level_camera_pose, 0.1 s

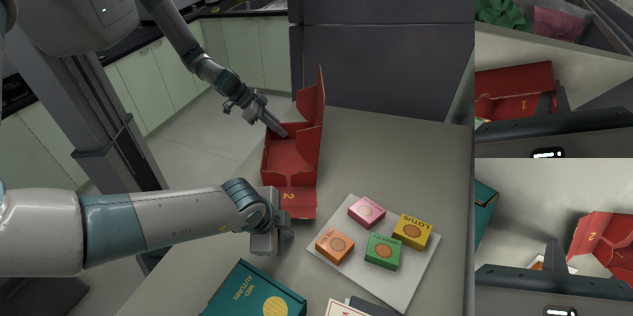R 23 566 358, 31 89 32, 14 -38 92, 0. L 65 551 750, 62 77 -11, 17 0 99, 9. Base. Camera 585, -12 65 76, 98 18 0
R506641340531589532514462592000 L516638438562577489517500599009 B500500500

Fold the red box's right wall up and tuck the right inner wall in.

R505640350532588535516458589000 L516638438562578490517499599007
